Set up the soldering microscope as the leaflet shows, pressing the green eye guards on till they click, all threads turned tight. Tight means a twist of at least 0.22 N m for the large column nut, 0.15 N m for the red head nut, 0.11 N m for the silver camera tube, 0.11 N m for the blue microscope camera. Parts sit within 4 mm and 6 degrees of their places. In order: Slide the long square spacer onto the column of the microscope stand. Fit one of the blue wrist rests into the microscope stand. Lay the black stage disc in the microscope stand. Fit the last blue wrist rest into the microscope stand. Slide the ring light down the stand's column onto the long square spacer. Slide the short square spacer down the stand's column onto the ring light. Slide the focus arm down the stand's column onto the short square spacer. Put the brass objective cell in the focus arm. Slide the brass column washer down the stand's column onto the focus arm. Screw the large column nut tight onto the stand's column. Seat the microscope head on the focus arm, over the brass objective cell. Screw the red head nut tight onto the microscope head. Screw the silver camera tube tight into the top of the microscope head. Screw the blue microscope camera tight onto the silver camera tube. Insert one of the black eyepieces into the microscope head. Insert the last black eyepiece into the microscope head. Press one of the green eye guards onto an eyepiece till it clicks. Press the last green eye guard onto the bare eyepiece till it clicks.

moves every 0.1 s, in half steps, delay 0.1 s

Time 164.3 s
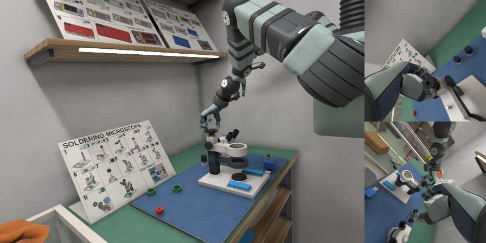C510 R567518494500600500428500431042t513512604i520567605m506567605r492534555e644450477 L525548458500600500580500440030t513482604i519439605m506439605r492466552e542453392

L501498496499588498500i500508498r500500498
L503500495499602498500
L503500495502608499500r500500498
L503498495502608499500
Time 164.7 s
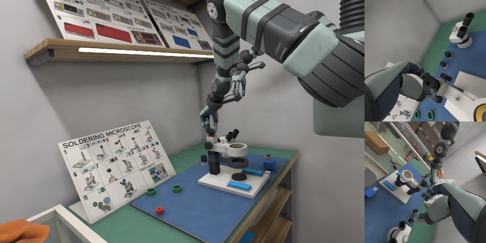C510 R567518494500600500428500431042t513512604i520567605m506567605r492534555e644450477 L525548458501600499532499405030t513481604i520439605m506439605r492466550e527454380

L503498497500608500500
L503498497500610500500r500499499
L501498498500608500500t500486497i499506499m499508498
L501498498500608500500t500489497i499505499m499507498
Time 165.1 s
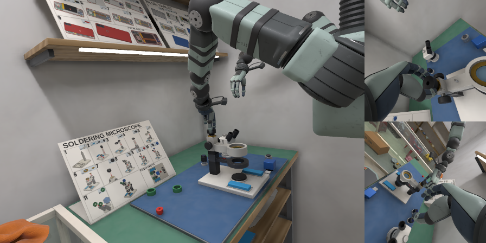C510 R567518494500600500428500431042t513512604i520567605m506567605r492534555e645450477 L525549458501600499446500416030t513482604i520439605m505440605r492466548e519461379

L501498496500608500500t500488497r499499499
L501498496500608500500t500485497i499506499m500508498
L501498496500608500500t499488497i499505499m501507498r500499499
L501498496500584500500t499487497
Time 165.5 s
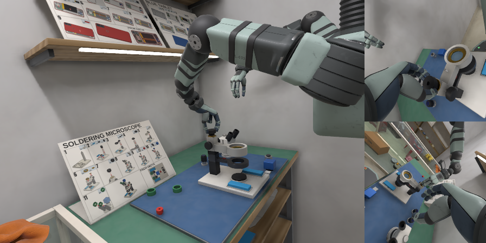C510 R567518494500600500428500431042t513512604i520567605m506567605r492534555e645450477 L525549458500600499404500472030t514482604i520439605m505440606r491465547e521475392

L501498496500542500500t499486497i500507499m500508498
Lt499484496m500509497
Lt499486497m500508498
Lt498488498i499505499m500507498
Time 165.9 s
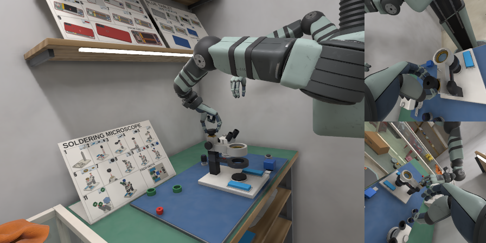C510 R567518494500600500428500431042t513512604i520567605m506567605r492534555e645450477 L525549458500600499400500500030t513482604i521439605m505440606r492464547e522480395

hold
hold
Lt499488497
hold
L500498494
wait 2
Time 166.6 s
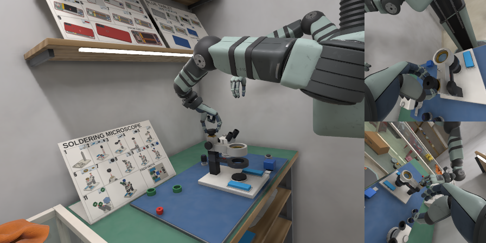C510 R567518494500600500428500431042t513512604i520567605m506567605r492534555e645450477 L525549458500600499400500500030t513482604i520439605m505440606r492464547e522479395

Lt500491498i500503499m500505498
L501498496500496500500t500497500i500501500m500502500
L501498496500490500500t500501500i500499500m500499500
L501498496500482500500
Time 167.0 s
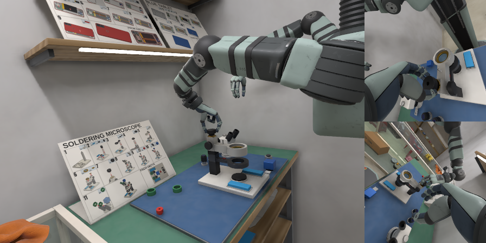C510 R567518494500600500428500431042t513512604i520567605m506567605r492534555e645450477 L525549458500600499400500496033t512483605i520438605m505439606r492464547e522479394

L501498496500462500500i500499500m500499500
L501498496500442500500t500501500i500499500m500499500
L501498496500420500500t500503500i500497500m500497500e483448449
L501498496500402500500t501505500i500495500m500494499r500501502
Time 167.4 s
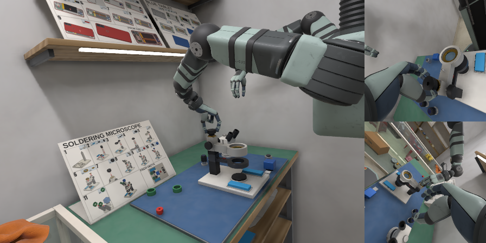C510 R567518494500600500428500431042t513512604i520567605m506567605r492534555e645450477 L525549458501600499410500456036t512486605i520437605m505436606r492464547e519470387

L501498496501394502500t501505500i500496500m500496499r500502505
L501498498502394501500t501502500r500502506
L501498498502394499500r500501505
L502498499500394500500t500499500r500500504
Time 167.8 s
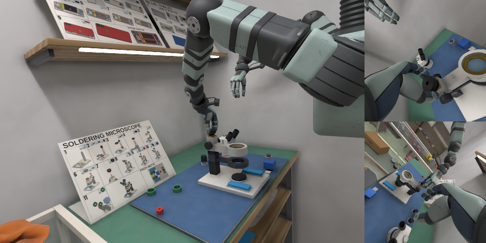C510 R567518494500600500428500431042t513512604i520567605m506567605r492534555e645450477 L525549457501600499478499402044t513489604i520433605m505432605r492466553e520459377

L500500500500392500500
L500498500501392502500
L500498500501392502500e565486553
L502498499501396502500
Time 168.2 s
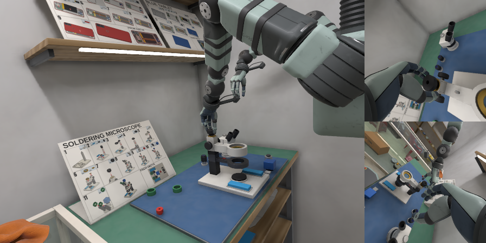C510 R567518494500600500428500431042t513512604i520567605m506567605r492534555e644450477 L526548457501600499554499416043t513488605i520433605m505432605r492466555e531452383

L501498498502404499500
L499498498502420499500
L499500498500454500500
L499500496500484500500
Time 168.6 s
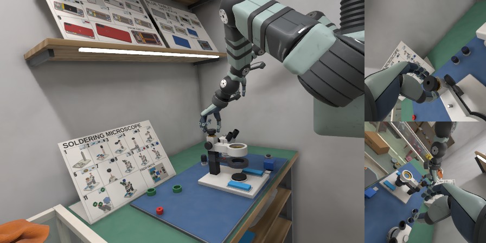C510 R567518494500600500428500431042t513512604i520567605m506567605r492534555e644450477 L526548458501600500586500449043t513488605i520433605m505432605r492466555e543454393

hold
hold
Lt500498500i500502500m500501500
Lt500495500i500505500m500505500
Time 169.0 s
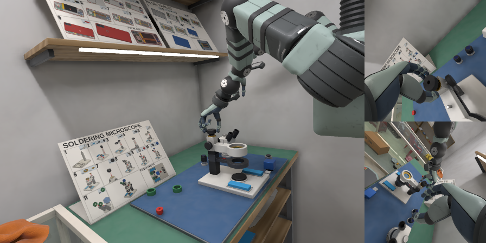C510 R567518494500600500428500431042t513512604i520567605m506567605r492534555e644450477 L525548457501600501587500450043t513488605i520433605m505433605r492466555e543454394

hold
Lt500495500i500505500m500505500
Lt500496500i500505500m500505500
Lt500496500i499500500m500499500
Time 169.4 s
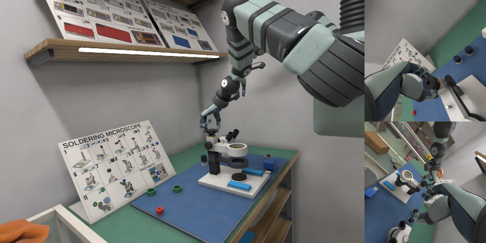C510 R567518494500600500428500431042t513512604i520567605m506567605r492534555e644450477 L525548458501600500586500450032t513483605i521438605m505438605r492466555e543454394

Li499501500m500501500
Lt500491498i499505499m500504499r500500499
Lt501485496i499509498m500508497r500500497
Lt501485496i499510498m500509497
L501498498500504500500t501484496i499510498m500509498
L501498498500522500500r500500498
